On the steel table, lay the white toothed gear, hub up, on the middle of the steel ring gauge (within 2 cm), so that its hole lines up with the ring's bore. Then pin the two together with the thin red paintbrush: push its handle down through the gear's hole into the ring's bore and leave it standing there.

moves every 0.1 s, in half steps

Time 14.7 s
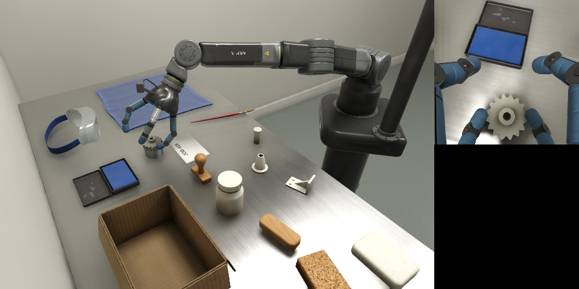C537 R447630428451572451484548586083t500450647i550500646m498549646r452502646e568593472

Rt500494500m495503499r497505499
R498498499m496503500r497504500
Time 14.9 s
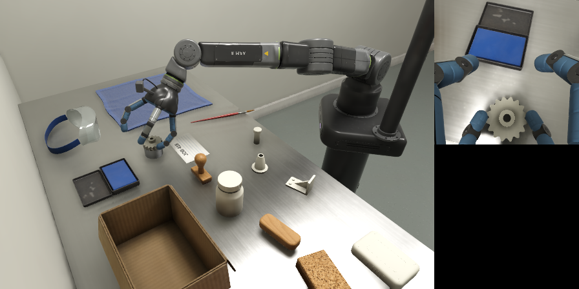C537 R447629427451572451484548586090t500446647i554500646m496552646r449504646e568593472

Rm498502500r498503500
Rm498501500r498502500
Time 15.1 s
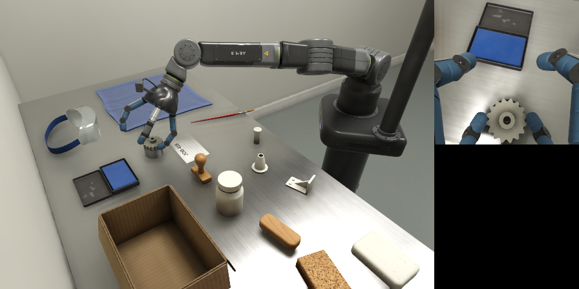C537 R447629427451572451484548586093t500444647i555500646m494554646r447505646e567593472

Rm499501500r498501500
Rm500501500
Rm500501501r499500501
Rm501502501r499499501
Rm505501501r499495501
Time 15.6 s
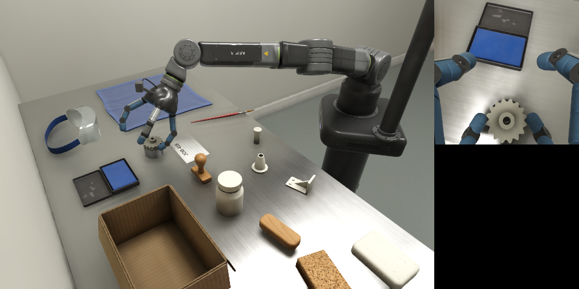C537 R446629428451572451484548586095t500444647i556500646m494555647r444506646e567593473

Rr500495500
Rm504500500r500496500
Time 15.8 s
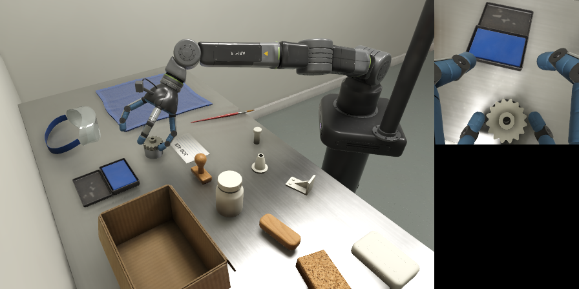C537 R446629428451572451484548586096t500444647i556500646m498556647r444502647e567593472

R502492501r500498500
R501480503
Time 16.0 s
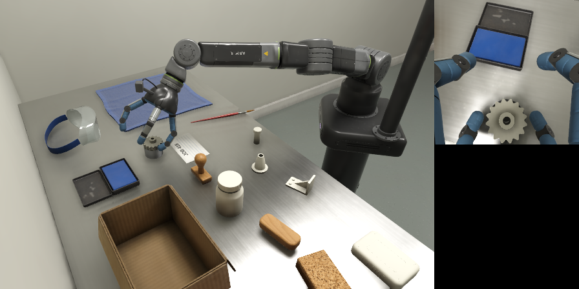C537 R446629428451572451484548586096t500444647i556500646m499556647r444501647e567593472

R508466507501508496500t500506500i494500500m501495500r506499500
R518454515504518495500t500511500i489500500m501489500r511500500
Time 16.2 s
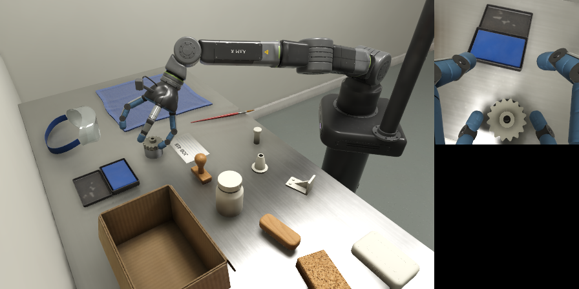C537 R447627428451572451484547587094t500445647i555500646m500555647r445500647e568592473

R534454524508538490500t500512500i488500500m500488500r512500500
R549464536510556484500t500512500i488500500m500488500r512500500e569464445
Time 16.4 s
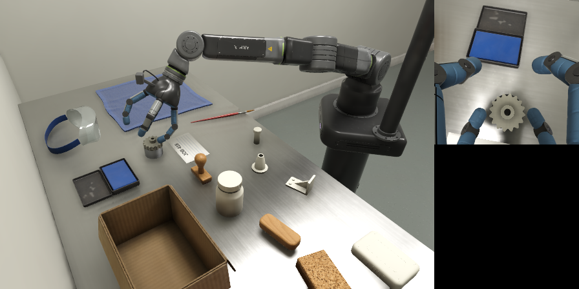C537 R449623430449574456492547588078t500453647i547500646m500548647r453500647e571590470

R559478543512574479500t500512500i488500500m500488500r512500500e574474439
R565486552512584477500t500512500i488500500m500487500r512500500
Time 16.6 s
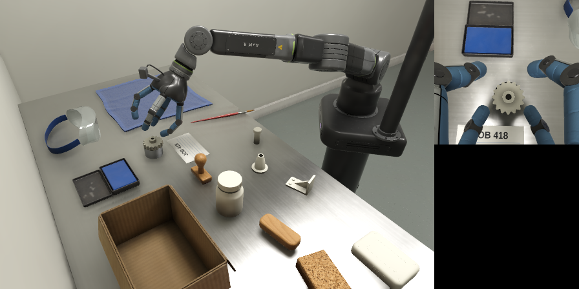C537 R453621433446578468510544589065t500460647i541500646m500541647r459500647e576587466

R569494553511588474500t500512500i488500500m500487500r512500500
R568496555508590475500t500505500i489500500m500488500r511500500
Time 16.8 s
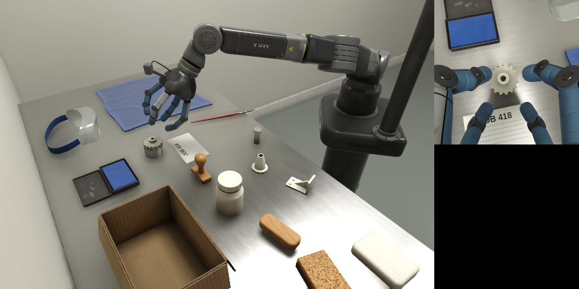C537 R458621438446582483534540585050t500468647i534500646m500534647r466500647e581587461

R566500554505590474500t500506500i495500500m500494500r506500500
R566502554500590475500i495500500m500496500r505500500
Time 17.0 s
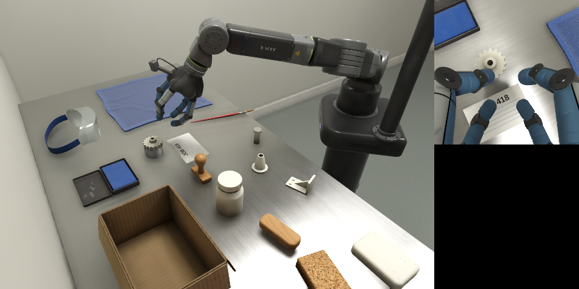C537 R464621442449586497556536575041t500471647i528500647m500528647r471500647e584588458

R563504555498590474500t500505498i495500498m500494497r506500497
R562504553496590475500t500501500i498500500m500499500r502500500
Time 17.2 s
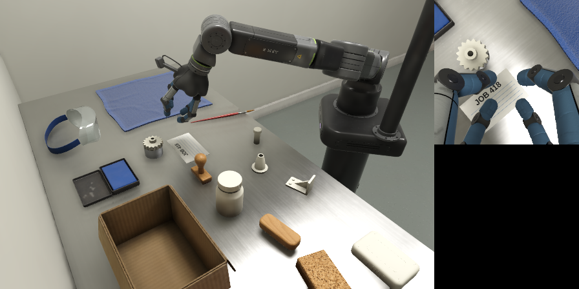C537 R469621447456589508575532558037t500474646i526500646m500526647r474500646e584589458

R560502552493592477500
R558504554491592478500
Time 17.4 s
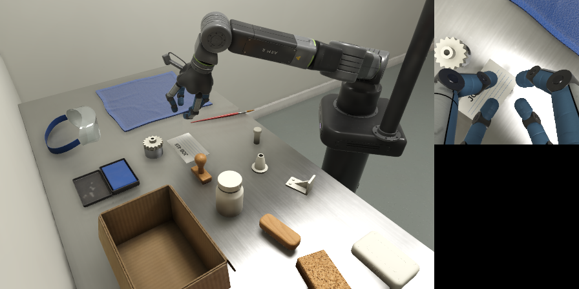C537 R474621451465592516589527537036t500474646i526500646m500526647r474500646e582590458

R556504553487592481500
R557504551485590482500e487492514
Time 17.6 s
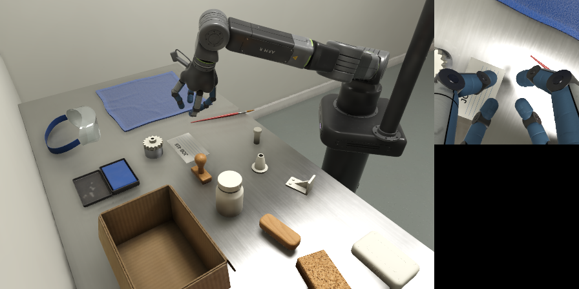C537 R479622456475594521597523513037t500474647i526500646m500526647r474500647e580591460

R555506550484590486500e494490511
R553506548483590488500e500488506
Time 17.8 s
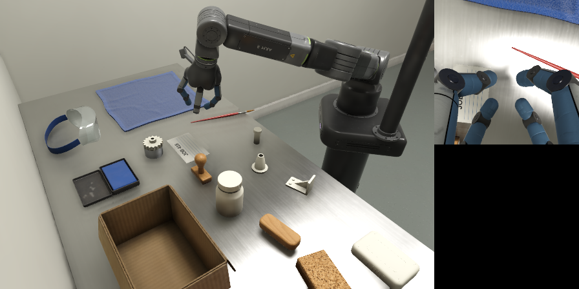C537 R484622460484596522597519488037t500474647i526500646m500526647r474500647e580590461

R552506547482592492500e506488502
R550506547483592494500e515478501
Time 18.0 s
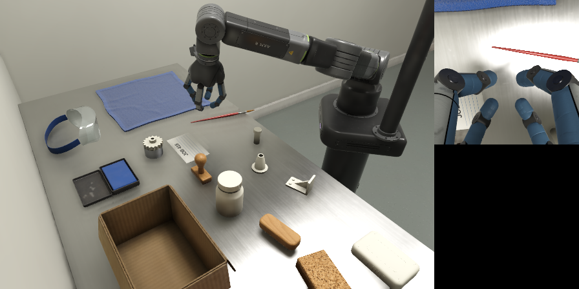C537 R489623463492598520592515463037t500474647i526500646m500526647r474500647e580589461

R548506544482592496500e520474496
R548508544484592499500e523478493
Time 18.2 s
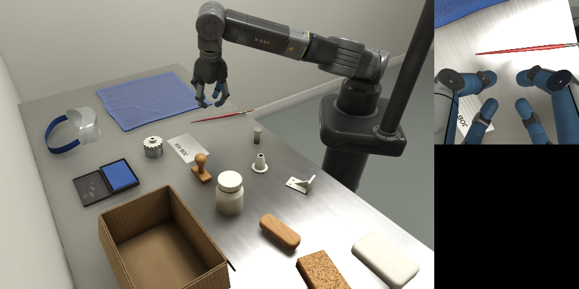C537 R493623467498599516579512440037t500474647i526500646m500526647r474500647e582587461

R545510543485592499500e525486488
R543508540487592502500
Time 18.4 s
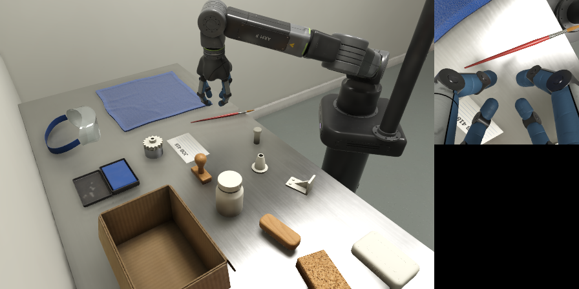C537 R497624470501599512562509422037t500474647i526500646m500526647r474500647e584585460

R541508540488592504500e532484488
R541510535490592505500e535476489
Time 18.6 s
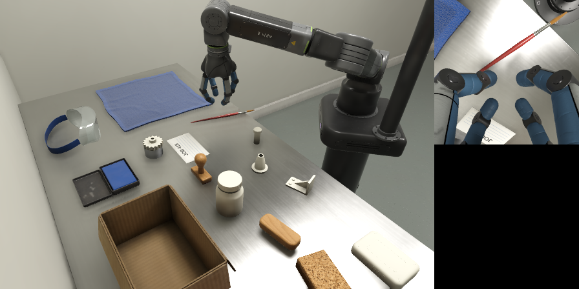C537 R500624473503600508540506408037t500474647i526500646m500526647r474500647e586585458

R537510534490592505500
R536512531492592506500
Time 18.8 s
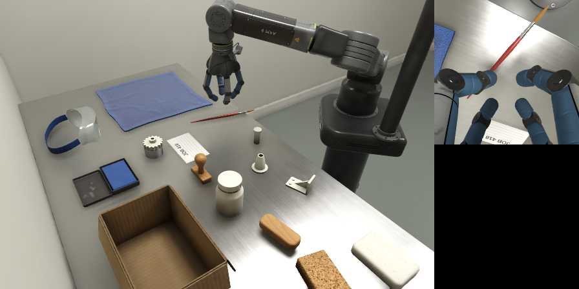C537 R503625476503600504515504401037t500474647i526500646m500526647r474500647e589582458

R530514529494590506500
R528518524496586505500
